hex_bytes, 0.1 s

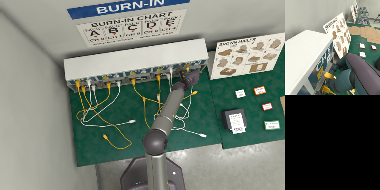R 272 1384 407, -12 84 53, 98 1 21, 3, tips 17 34 124, 17 60 126, 7 45 62, -10 43 56, -22 41 51. Base. Camera 1581, 0 98 19, 100 0 0

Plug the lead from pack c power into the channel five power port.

8117FE812804803813FFF800800800800800800800800800800800800800800800800800800
